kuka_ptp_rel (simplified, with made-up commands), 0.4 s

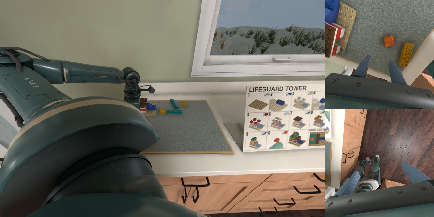R joints -16 143 44 84 -39 106 -150, 384 -272 465, 0 0 -100, 0 -100 0, 110. L joints 64 121 -79 122 -85 74 -19, 211 520 106, 0 1 -100, -35 -94 -1, 48. Torso joints 456. Base. Head 57 37. Camera 76 73 498, 43 67 -60, 84 -54 0

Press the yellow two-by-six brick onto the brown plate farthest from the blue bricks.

R: PTP_REL {A1 -0.03, A2 -0.02, A3 -0.02, A4 0.19, A5 -0.02, A6 -0.16, A7 0.09}
L: PTP_REL {A1 -2.16, A2 0.60, A3 -5.93, A4 15.98, A5 -10.09, A6 -6.62, A7 22.63}
SET_torso({t1 1.0})
